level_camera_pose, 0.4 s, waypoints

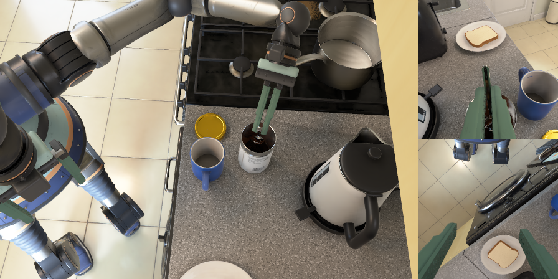R -236 580 183, 0 100 0, 75 0 66, 80. L 104 766 391, -26 57 -78, -95 1 33, 7. Camera 944, -1 90 43, 100 1 0
R441645296500600500575500566080 L526692348474557422405501533007

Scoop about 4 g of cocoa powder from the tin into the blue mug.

L527692351471543414405501533005
